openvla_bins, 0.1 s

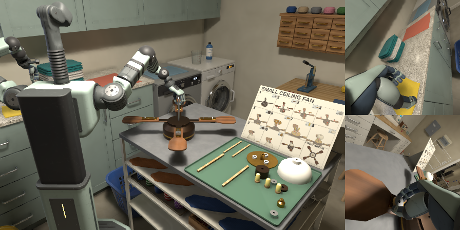R 40 -73 1580, 1 91 42, 90 18 -41, 19, tips 12 23 105, 18 55 105, 3 54 105, -10 49 102. L -793 -203 1491, 1 91 42, 15 42 -90, 48, tips 13 -9 104, 17 -70 106, 4 -70 105, -10 -71 103. Base. Camera 712, -1 -91 -42

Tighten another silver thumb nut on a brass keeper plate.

128 128 128 128 128 128 13 127 125 128 128 130 129 128 128 128 128 128 128 128 128 128 128 128 128 152 128 128 128 128 128 128 128 128 128 128 128 128 128 128 128
